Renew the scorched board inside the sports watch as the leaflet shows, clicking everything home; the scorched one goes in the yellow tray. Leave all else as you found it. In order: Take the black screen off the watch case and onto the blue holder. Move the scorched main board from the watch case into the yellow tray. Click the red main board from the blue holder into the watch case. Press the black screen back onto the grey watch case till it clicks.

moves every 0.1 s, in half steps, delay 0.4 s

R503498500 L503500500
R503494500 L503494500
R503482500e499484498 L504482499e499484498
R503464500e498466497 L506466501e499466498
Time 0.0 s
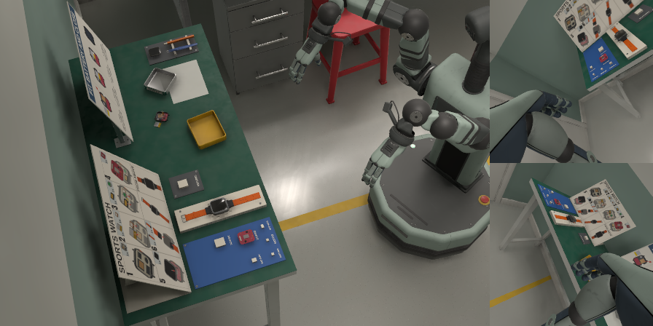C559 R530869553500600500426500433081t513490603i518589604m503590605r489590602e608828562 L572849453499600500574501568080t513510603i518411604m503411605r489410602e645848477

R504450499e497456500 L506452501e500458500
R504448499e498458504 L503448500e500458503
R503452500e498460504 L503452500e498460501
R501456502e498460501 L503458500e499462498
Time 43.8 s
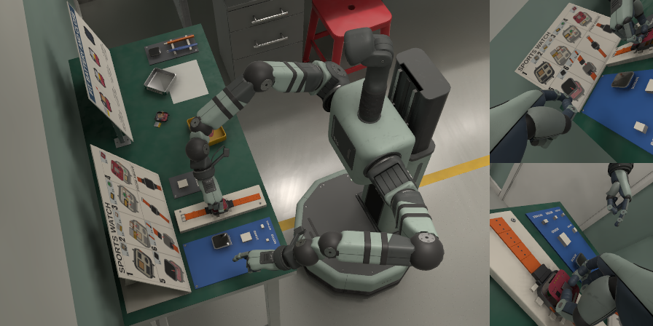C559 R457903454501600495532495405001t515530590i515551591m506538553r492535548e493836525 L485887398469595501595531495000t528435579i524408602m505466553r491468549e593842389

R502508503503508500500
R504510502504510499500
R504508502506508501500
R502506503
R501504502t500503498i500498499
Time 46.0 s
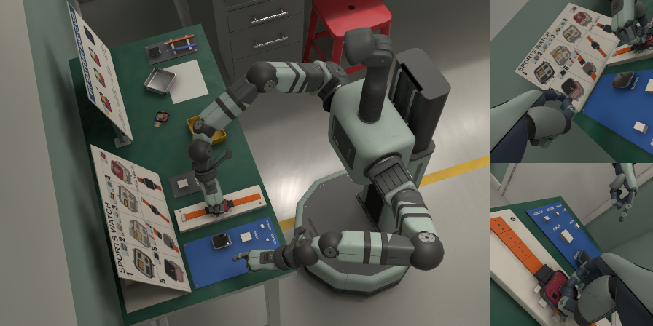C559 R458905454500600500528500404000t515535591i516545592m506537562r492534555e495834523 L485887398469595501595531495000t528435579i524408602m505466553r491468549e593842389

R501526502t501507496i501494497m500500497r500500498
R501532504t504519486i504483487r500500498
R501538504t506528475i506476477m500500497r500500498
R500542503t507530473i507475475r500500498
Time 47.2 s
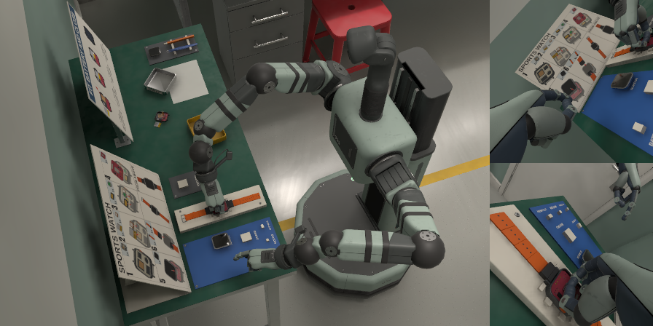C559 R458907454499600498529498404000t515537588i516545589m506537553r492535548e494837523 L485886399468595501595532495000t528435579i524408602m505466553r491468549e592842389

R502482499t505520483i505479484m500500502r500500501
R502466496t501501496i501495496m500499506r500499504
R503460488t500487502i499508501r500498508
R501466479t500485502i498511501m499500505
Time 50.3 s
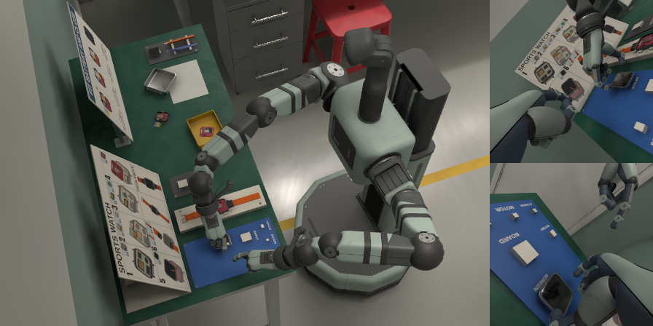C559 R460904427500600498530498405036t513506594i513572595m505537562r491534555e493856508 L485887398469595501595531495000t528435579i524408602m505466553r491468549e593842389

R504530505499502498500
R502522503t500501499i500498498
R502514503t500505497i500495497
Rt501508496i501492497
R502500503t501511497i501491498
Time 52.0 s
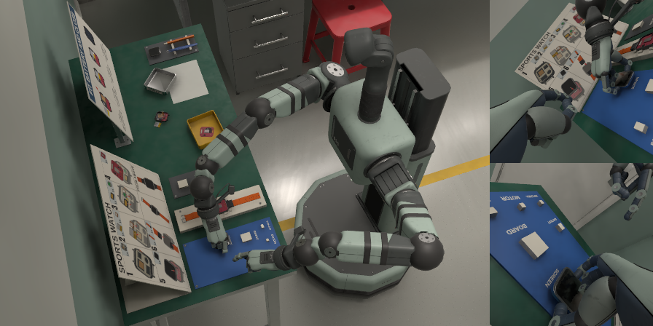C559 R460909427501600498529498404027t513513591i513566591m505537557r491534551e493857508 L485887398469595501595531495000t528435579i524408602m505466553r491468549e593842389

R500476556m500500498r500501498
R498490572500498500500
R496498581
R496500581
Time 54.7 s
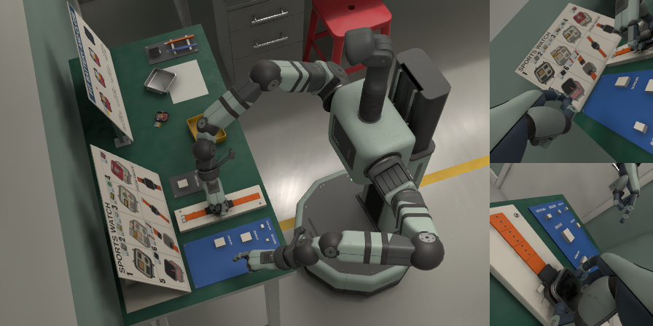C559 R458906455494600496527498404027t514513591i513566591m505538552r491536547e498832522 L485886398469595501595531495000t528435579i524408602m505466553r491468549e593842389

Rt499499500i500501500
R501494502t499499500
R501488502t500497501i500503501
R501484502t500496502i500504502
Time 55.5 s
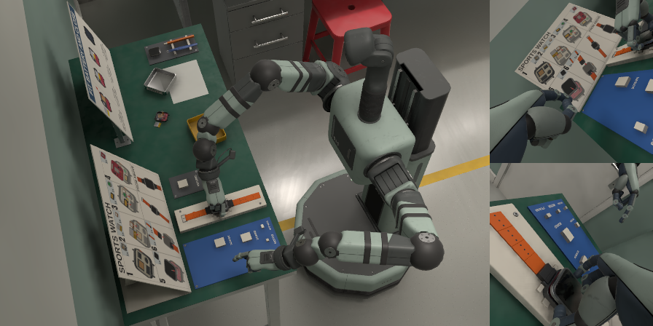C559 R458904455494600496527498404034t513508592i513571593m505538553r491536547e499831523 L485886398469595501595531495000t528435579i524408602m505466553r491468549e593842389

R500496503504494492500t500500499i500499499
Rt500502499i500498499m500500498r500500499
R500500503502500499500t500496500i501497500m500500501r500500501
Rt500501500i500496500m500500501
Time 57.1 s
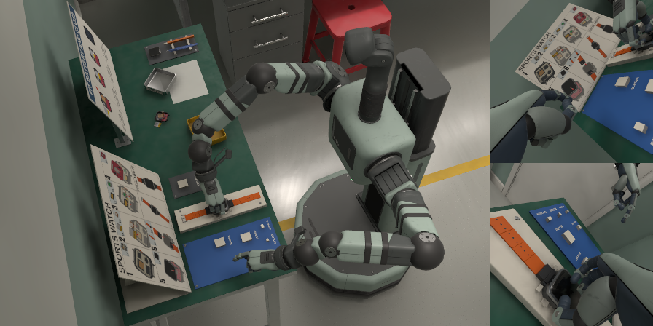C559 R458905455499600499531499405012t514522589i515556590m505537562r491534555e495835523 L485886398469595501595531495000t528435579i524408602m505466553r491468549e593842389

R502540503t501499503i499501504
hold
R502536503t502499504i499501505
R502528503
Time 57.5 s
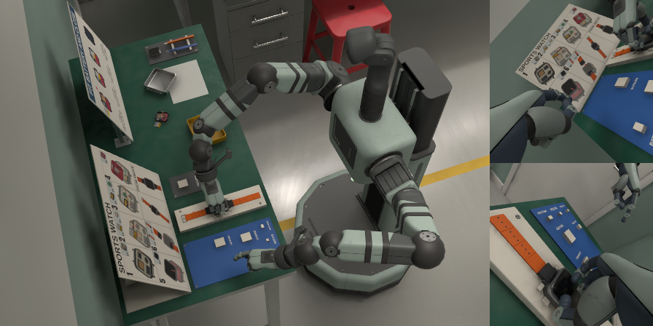C559 R458906455498600498531499405012t514523589i515557589m505537562r491534555e495836523 L485886399468595501595532495000t528435579i524408602m505466553r491468549e592842389

R502518503t502499504
R502508503i499502505
R501496504t502496503i499506504
R501484504t501492502i498512503
R502470503t500487500i497517501
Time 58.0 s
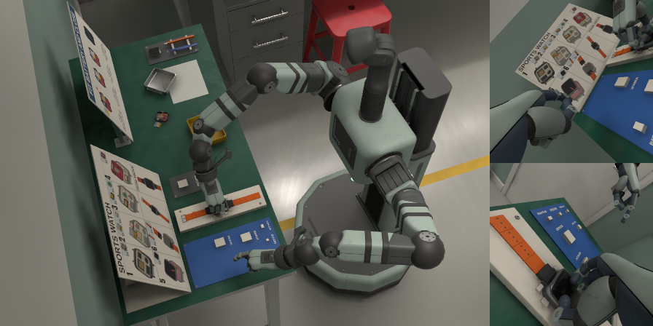C559 R458905454499600499531499405012t514522590i515555591m505537562r491534555e495836523 L485887398469595501595531495000t528435579i524408602m505466553r491468549e592842389

R504458502t497489498i498513498
R502460503t498493499i500506498
R501478504i500501499
hold
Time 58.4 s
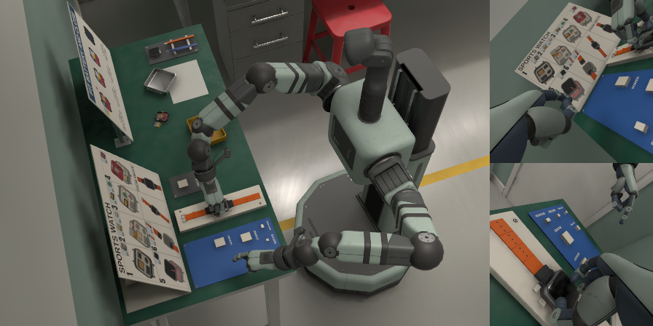C559 R458902455500600500531500405024t515515593i513566595m505537562r491534555e495835524 L485887398469595501595531495000t528435579i524408602m505466553r491468549e593842389

Ri500499500
hold
R502494503t499497503i500502503
R504474505500508500500t499494507i500506507
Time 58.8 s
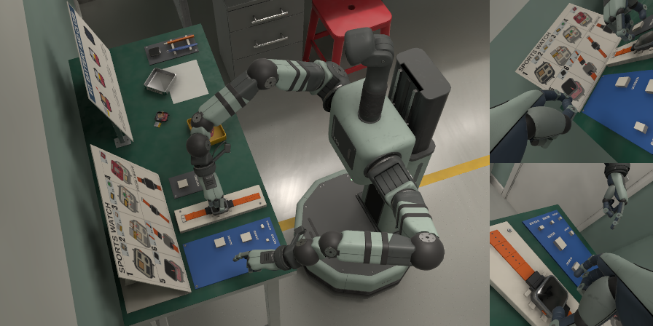C559 R458897455500600500531500405034t513508592i512571593m505537562r491534555e496833525 L485886398469595501595531495000t528435579i524408602m505466553r491468549e593842389

R505454514500516500500t500491510i500509510
R512438539500520500500t501490509i500510509
R519432564500518500500t502490505i501507505
R522438579500518500500t501492502i501507501
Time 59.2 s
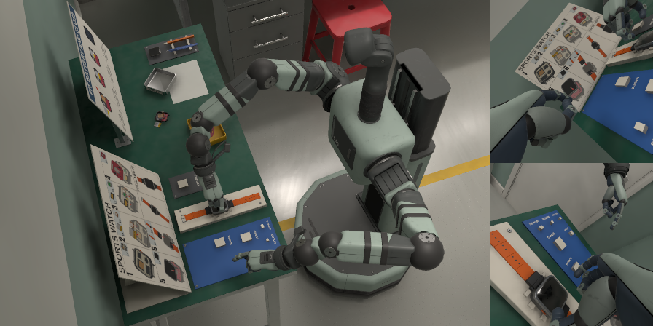C559 R458894455500600500529500404038t512505595i512574596m505537562r491534555e497832525 L485886398469595501595531495000t528435579i524408602m505466553r491468549e593842389

R522452581500518500500t500494499
R520464573500518500500t499497499
R517472558499518498500
R513480543499518498500
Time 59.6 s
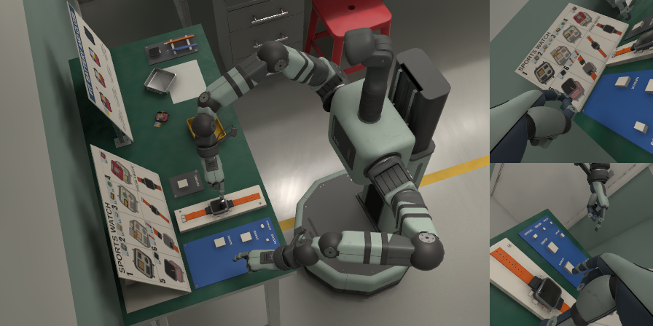C559 R462881466500600500515500401056t514493604i513586605m505537562r491534555e507819535 L485886398469595501595531495000t528435579i524408602m505466553r491468549e593842389

R508486530500516500500
R504494515
hold
R501500502500502500500
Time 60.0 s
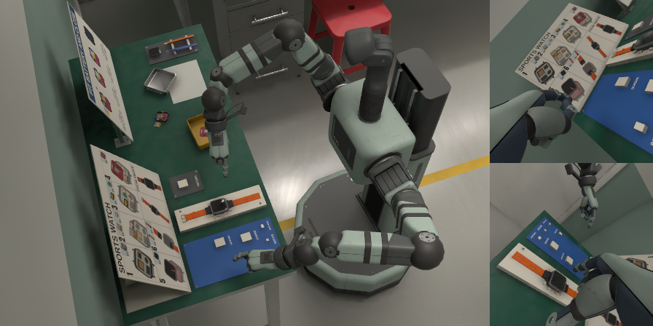C559 R465875479500600499501499400061t513489603i513589604m505537562r491534555e517811543 L485886398469595501595531495000t528435579i524408602m505466553r491468549e593842389

hold
R502498503500500500500
hold
hold
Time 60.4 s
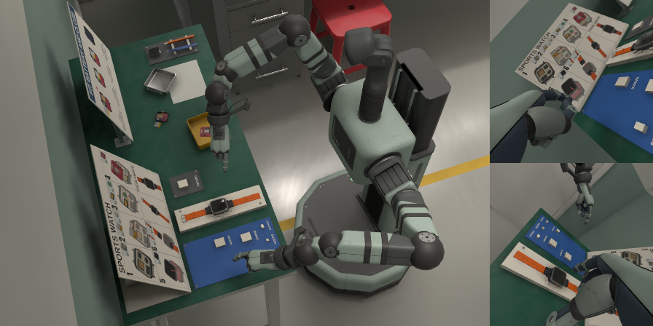C559 R466874481500600500496500400060t513490603i513589604m505537562r491534555e520810544 L485887398469595501595531495000t528435579i524408602m505466553r491468549e593842389

hold
hold
hold
hold
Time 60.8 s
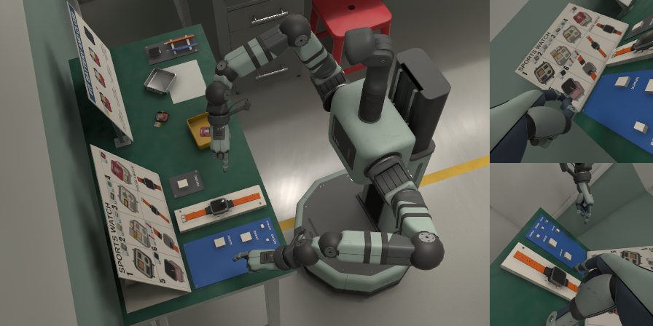C559 R466874481500600500497500400060t513490603i513589604m505537562r491534555e520810544 L485886398469595501595531495000t528435579i524408602m505466553r491468549e593842389

hold
hold
hold
hold
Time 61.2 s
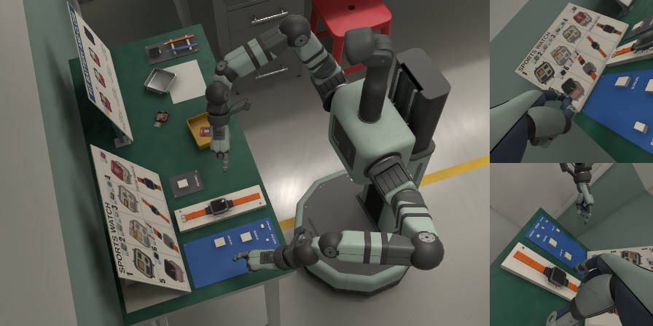C559 R466874481500600500497500400060t513490603i513589604m505537562r491534555e520810544 L485886398469595501595531495000t528435579i524408602m505466553r491468549e593842389

done
